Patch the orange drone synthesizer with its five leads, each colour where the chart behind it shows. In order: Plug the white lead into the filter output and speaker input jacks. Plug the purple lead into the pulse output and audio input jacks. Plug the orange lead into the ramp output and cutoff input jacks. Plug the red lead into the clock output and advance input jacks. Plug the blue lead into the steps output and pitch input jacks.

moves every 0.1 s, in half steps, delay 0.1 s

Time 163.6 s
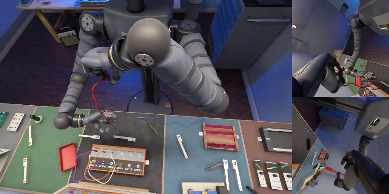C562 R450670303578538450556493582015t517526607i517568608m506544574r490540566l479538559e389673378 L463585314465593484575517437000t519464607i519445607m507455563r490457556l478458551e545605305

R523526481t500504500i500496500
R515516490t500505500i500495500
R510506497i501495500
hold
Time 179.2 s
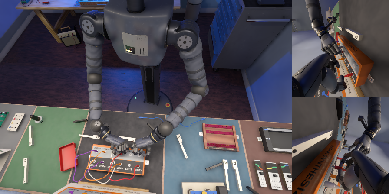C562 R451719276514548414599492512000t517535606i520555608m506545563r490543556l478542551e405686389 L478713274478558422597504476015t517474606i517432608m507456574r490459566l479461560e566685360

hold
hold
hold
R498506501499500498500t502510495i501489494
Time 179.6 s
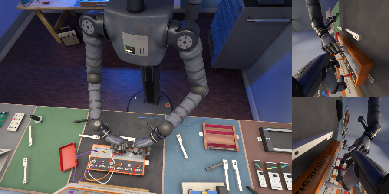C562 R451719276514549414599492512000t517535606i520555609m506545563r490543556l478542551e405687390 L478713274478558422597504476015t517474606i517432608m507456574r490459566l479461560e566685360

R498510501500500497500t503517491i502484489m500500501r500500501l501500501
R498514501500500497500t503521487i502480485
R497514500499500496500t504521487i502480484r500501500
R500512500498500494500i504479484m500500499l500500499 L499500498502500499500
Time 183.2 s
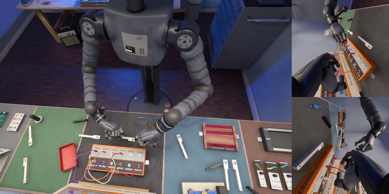C562 R441705296504560420599488496015t517526606i517568608m506543572r490541563l479539557e393686407 L488688283486576437599508487015t517474606i517432608m507456574r490459566l479461560e571681358

R454430529525524495500l500500502 L516458513513494500500
R453430528525524495500r500500501e489494499 L516460513513494500500
R453430528525524495500r500500501 L516460513512496498500
R453430528523524494500 L516460513512496498500
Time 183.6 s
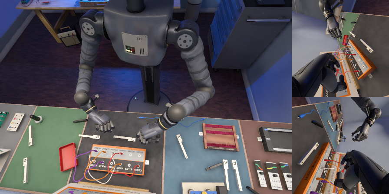C562 R431690303493574433596487476015t517526606i517568608m506544574r490540565l478539559e389684409 L491679287488582444599509492015t517474606i517432608m507456574r490459566l479461560e572679355

R451428529523524494500 L516460513512496498500
R450428530525522495500 L514460514510496500500
R453434528520518496500 L513464513508496501500
R462444523516516497500e475478476 L510470510507496499500
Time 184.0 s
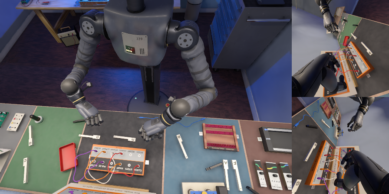C562 R420675310486584448590489458015t517526606i517568608m506544574r490540566l478539560e383680405 L494671290490586450600509496015t517474606i517432608m507456574r490459566l479461560e573676350

R474462516512510498500e485486481 L508480507506498501500
R483476511507506499500 L507488505503500500500
R491486505 L504494502
R497492503 L501496502502500499500
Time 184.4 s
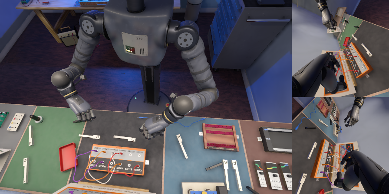C562 R415667314483588455587491451015t517526606i517568608m506544574r490540566l478539560e379676401 L496667291491588453600509497015t517474606i517432608m507456574r490459566l479461560e574674347

R498498501 L500498500
L500498500
hold
R500500500
hold
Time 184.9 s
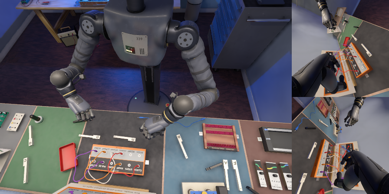C562 R414667314483588455587491451015t517526606i517568608m506544574r490540566l478539560e378676401 L496667291491588454600508498015t517474606i517432608m507456574r490459566l479461560e574674347

hold
B499500504
B497500516
B493500534
L504500502 B490500550
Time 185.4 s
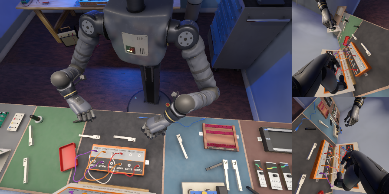C562 R417667312485588455588491454015t517526606i517568608m506544574r490540566l478539560e379676399 L500667292493588453600508500015t517474606i517432608m507456574r490459566l479461560e575674349

R507496502500500500500 B488499561
L505498503 B487499567
R502500499 B487499566
B488499560
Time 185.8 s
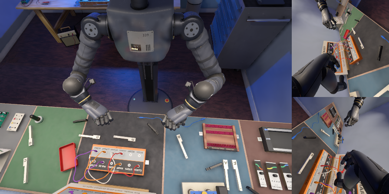C562 R440667307494588453595491471015t517526606i517568608m506544574r490540566l478539560e385676386 L525667302501588453598508519015t517474606i517432608m507456574r490459566l479461560e587674370

R497500500 L497500500 B490499550
B493500536
R497500500 B496500518
L497500497
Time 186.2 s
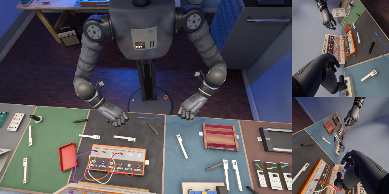C562 R456667305500588452598491484015t517526606i517568608m506544574r490540566l478539560e392676374 L541667313508588453594509532015t517474606i517432608m507456574r490459566l479461560e594674390

R496502498 L495500497
hold
hold
L501500502
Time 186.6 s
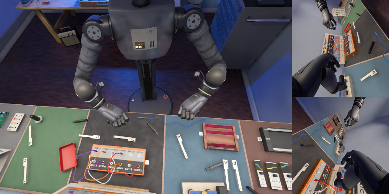C562 R456667305500588452598491484015t517526606i517568608m506544574r490540566l478539560e392676374 L540667312508588453594508532015t517474606i517432608m507456574r490459566l479461560e594674391

hold
hold
hold
L487496506508496501500t500498500i500501500
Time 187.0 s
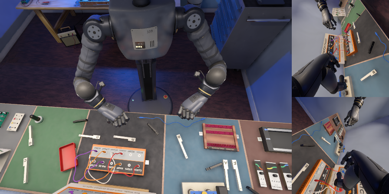C562 R456667305500588452598491484015t517526606i517568608m506544574r490540566l478539560e392676374 L541667312508588453594508532015t517474606i517432608m507456574r490459566l479461560e594674391

L473492511518494503500t500495498i500505498m500500499r500500499l500500499
L461492516525490505500t500497500i500503500m500500501r500501500l501500500
L457496517529488504500t501494498i501506498m500500499r500500499l500500499
L455502518534486504500t500501501i500500501m500500501r500500501l500500501
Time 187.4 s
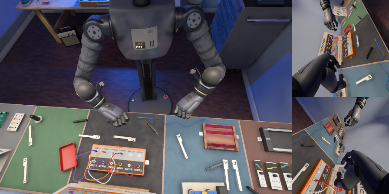C562 R456667305500588452598491484015t517526606i517568608m506544574r490540566l478539560e392676374 L534666315508594467592506538010t517471606i518435607m507456574r490460566l479461559e591673385

L457506517534486504500t501497499i501505499m500500499r500500499l500500499
L459510516532486502500t500503501i500498501m500500501r500500501l500500501e474490459
L461512516531486500500e487482462
L463516515533484499500e494480467
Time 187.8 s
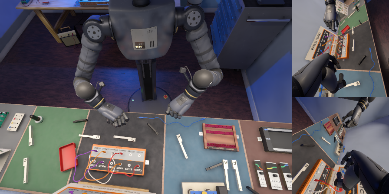C562 R456667305500588452598491484015t517526606i517568608m506544574r490540566l478539560e392676374 L525668320508599492588497548008t518470606i518437607m507456574r490460566l478461559e585672375

L463520512533482499500i499498501e493480469
L463522512530482499500r500500499e493482472
L464526513529480497500e493484475
L464528513527480496500e490486478
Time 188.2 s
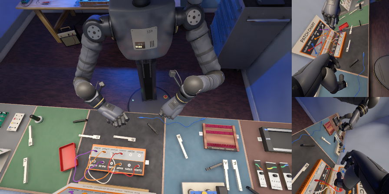C562 R456667305500588452598491484015t517526606i517568608m506544574r490540566l478539560e392676374 L517672324509598516580483557011t518472606i517435608m507456574r490460566l478461560e583668368

L464530513526478494500e488486479
L464534513525474493500e489488480
L464538513521472491500e489490483
L463542515515470490500e493490485
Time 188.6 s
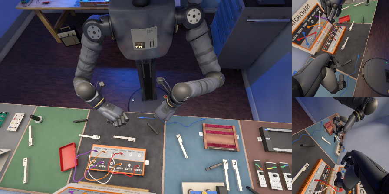C562 R456667305500588452598491484015t517526606i517568608m506544574r490540566l478539560e392676374 L510679327509592537568467566011t518472606i517434608m507456574r490460566l478461560e581665364

L463542515511468491500e488496489
L464544516505468491500
L467544516500466490500
L470542517494466492500
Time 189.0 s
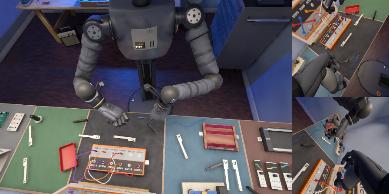C562 R456667305500588452598491484015t517526606i517568608m506544574r490540566l478539560e392676374 L502688331507589545548458577011t518472606i517434608m507456574r490460566l478461560e578665361

L470540517489466493500
L471538516487468493500
L471536516483468495500
L474538516482468497500
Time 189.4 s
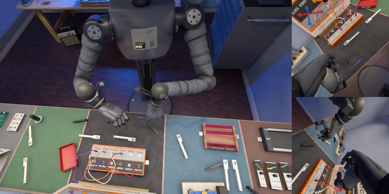C562 R456667305500588452598491484015t517526606i517568608m506544574r490540566l478539560e392676374 L495697334501592539525462589011t518472606i517434608m507456574r490460566l478461560e572670364

L475538517482470500500
L477536516480472501500
L477536516480472501500
L476538515478472502500
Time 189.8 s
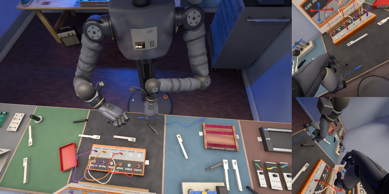C562 R456667305500588452598491484015t517526606i517568608m506544574r490540566l478539560e392676374 L490705337494597524504476597011t518472606i517434608m507456574r490460566l478461560e568677370

L477542513477472503500
L479544515477472503500
L480544516478472505500e481524534
L481546515481478505500
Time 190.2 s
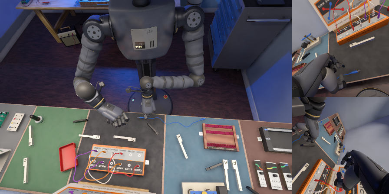C562 R456667305500588452598491484015t517526606i517568608m506544574r490540566l478539560e392676374 L484715339488599506483492598011t518472606i517434608m507456574r490460566l478461560e564683378

L483544511484484505500
L488536507
L494528502
L498518501500498500500
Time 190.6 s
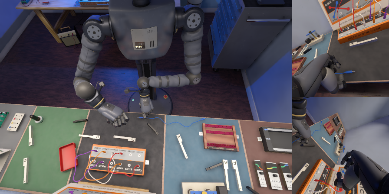C562 R456667305500588452598491484015t517526606i517568608m506544574r490540566l478539560e392676374 L481723341485599496474500596011t518472606i517434608m507456574r490460566l478461560e561687384

L500510500
L500504500
L502502499
hold
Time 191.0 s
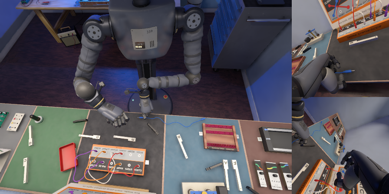C562 R456667305500588452598491484015t517526606i517568608m506544574r490540566l478539560e392676374 L481725341485599496473500596011t518472606i517434608m507456574r490460566l478461560e560687385

hold
hold
L494528489
L488556482e487500497
L491560486e490502500
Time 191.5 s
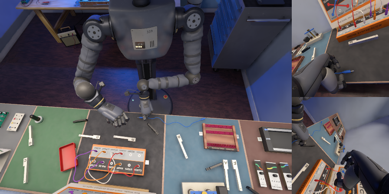C562 R456667305500588452598491484015t517526606i517568608m506544574r490540566l478539560e392676374 L480729339485599496473500596011t518472606i517434608m507456574r490460566l478461560e560687385

L496546495e495502504
L500532500
L500518500
L501508502
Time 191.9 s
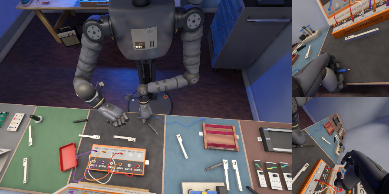C562 R456667305500588452598491484015t517526606i517568608m506544574r490540566l478539560e392676374 L479738338485599496473500596011t518472606i517434608m507456574r490460566l478461560e558687385

hold
hold
Lt500496500i501504500
Li501505500
hold
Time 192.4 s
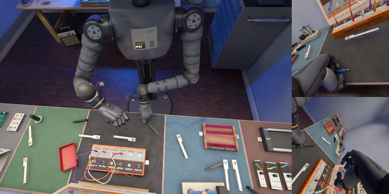C562 R456667305500588452598491484015t517526606i517568608m506544574r490540566l478539560e392676374 L479739338485599495473500596009t518470606i518436608m507456574r490460566l478461560e558688385

Lt500497500i500505500
L500504500t500498501i500504501
Lt500498501i500504501
Lt500497501i501505501
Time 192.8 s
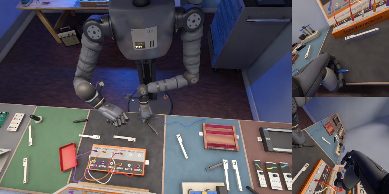C562 R456667305500588452598491484015t517526606i517568608m506544574r490540566l478539560e392676374 L479739338485599495473500596003t518467606i518442608m507456574r490460566l478461560e558688386

Lt500500499i500501499l501500499
Lt500498498i500503498m500500498r500500498l501500498
Lt501495497i501505496m500500497r500500497l501500497
Lm500500497r500500497
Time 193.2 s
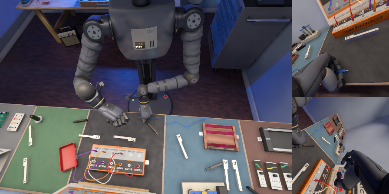C562 R456667305500588452598491484015t517526606i517568608m506544574r490540566l478539560e392676374 L479739338485599495473500596002t518466605i519443607m507456573r490460565l479461559e558688385

Lt500494498i501506498m500500497r500500497l501500497
Lm500500497r500500497
Li501506498m500500497r500500497l500500498
Lt500494498m500500497r500500497l500500498
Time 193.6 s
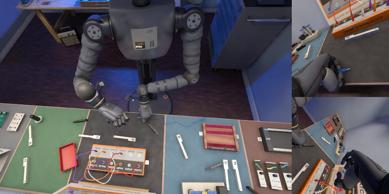C562 R456667305500588452598491484015t517526606i517568608m506544574r490540566l478539560e392676374 L479739338485599495473500596000t518465605i519444607m507456569r491460561l480461555e558688385

L501502502t500492497i501508497m500500497l500500498
L504496502t501488494i502512494m500500497r499499498l500499498
L506488501t501487493i502512493m500500497
L508476501499504498500t502486493i503513492r500499498l500499499
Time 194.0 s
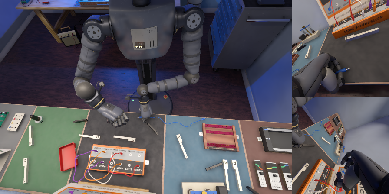C562 R456667305500588452598491484015t517526606i517568608m506544574r490540566l478539560e392676374 L480738338485599496473500596000t518465606i520445608m507456566r490460558l479460553e559688386

L513466500500506497500t501490496i500509495m500499498r500499498l500499499
L517458499500508497500t501494498i499506497m500499498l500499499
L522452498500512497500r500499499l500499499
L527446499500516497500r500498499e536480478
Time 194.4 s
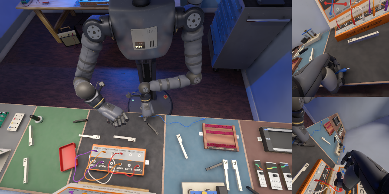C562 R456667305500588452598491484015t517526606i517568608m506544574r490540566l478539560e392676374 L483730338486599496478501597000t518465606i519445608m507455563r490459556l478459552e562686384

L532440498501516494500t500493497e543476473
L539432497501520494500e547472475
L543426496501524494500t500493496i501507496e552468476
L549420497499526493500t501492496e558460473
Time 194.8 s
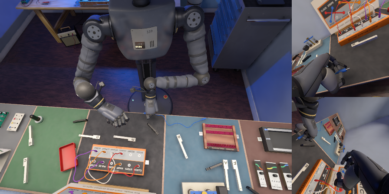C562 R456667305500588452598491484015t517526606i517568608m506544574r490540566l478539560e392676374 L490717338490599498492501600000t518465606i519445608m507455562r490457556l478458551e571682380

L553418498499528493500t501490495i502509495e561452474
L554418497501532492500
L556420496502534493500t501489494i502511493
L557420497501534494500t501490495i502510494
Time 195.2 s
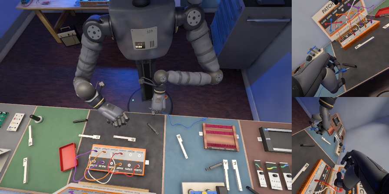C562 R456667305500588452598491484015t517526606i517568608m506544574r490540566l478539560e392676374 L502699337495600500514501599000t518465606i520445608m507455562r490457556l478458551e584672374

L557422497501534494500t500494497i499506496
L556422496501536494500i496506496
L554424497502536496500t502492496i497507495
L553424498502536496500t502493497i500506497e566416511
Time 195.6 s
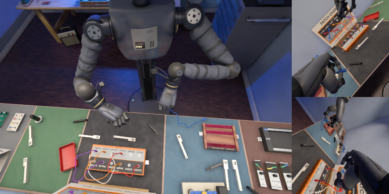C562 R456667305500588452598491484015t517526606i517568608m506544574r490540566l478539560e392676374 L514682336499600500540500592000t518465606i519445608m507455562r490457556l478458551e600657373

L552422497502534496500i501507496
L549422497503534497500t501491495i501508495
L544422497503536500500t501490495i502509495
L541420500501536502500t501488494i502511494
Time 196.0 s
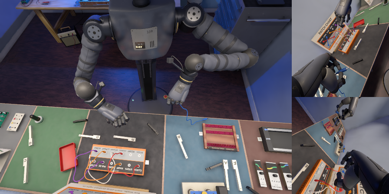C562 R456667305500588452598491484015t517526606i517568608m506544574r490540566l478539560e392676374 L525665336502600501562498579000t519465606i519445608m507455562r490457556l478458551e612640377

L538418500500536500500t501490495i501510494
L533416499500536500500t501489494i500511493
L529412497500536503500t501488493i501512492
L524410498500536503500t501486492i501513491
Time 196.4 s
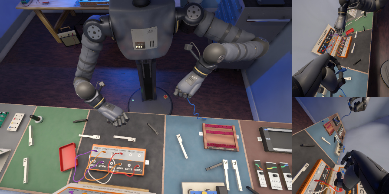C562 R456667305500588452598491484015t517526606i517568608m506544574r490540566l478539560e392676374 L533647335501600500581499559000t519464606i521445608m507455562r490457556l478458551e619629381

L519410498498536504500i501513491
L510410497498536504500t501487493
L503410495497536505500
L494410489497536505500t501489495i502512493
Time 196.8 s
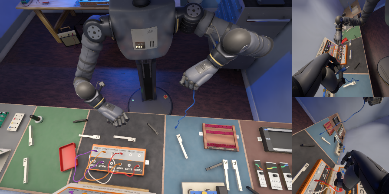C562 R456667305500588452598491484015t517526606i517568608m506544574r490540566l478539560e392676374 L537627335498600498593503536000t519464606i519445608m507455562r490457556l478458551e618623377

L486412486495534507500t501488494i503513492
L475416482495532507500t501487493i503513491
L467420478495532507500t501491496i502510494
L459426474492532506500t500495498i501506496
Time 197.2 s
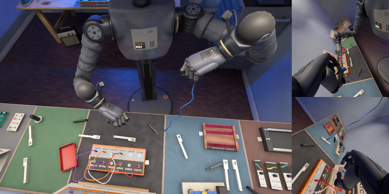C562 R456667305500588452598491484015t517526606i517568608m506544574r490540566l478539560e392676374 L533608331492600495599508511000t519464606i519445608m507455562r490457556l478458551e610618365

L452434469492530506500
L445442467492528506500e440458448
L444448466492526506500t500494497e439464454
L445456467492522506500t500493496i502508495e438470458
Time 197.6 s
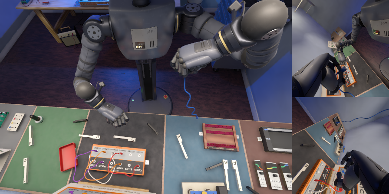C562 R456667305500588452598491484015t517526606i517568608m506544574r490540566l478539560e392676374 L522594324486599493598513488000t519465606i519444608m507455562r490457556l478458551e597610351

L448464468494520505500t500494497i501507496e441474465
L452474469494516505500
L456480474495514504500
L464486478495512504500
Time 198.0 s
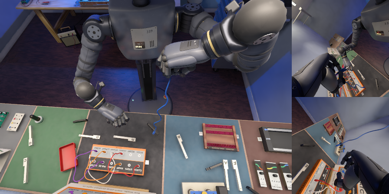C562 R456667305500588452598491484015t517526606i517568608m506544574r490540566l478539560e392676374 L510587317481598491595516473000t519465606i519445608m507455562r490457556l478458551e584603344

L471488483495508504500
L477492488497506503500
L484496490498504501500
L489498493498502501500
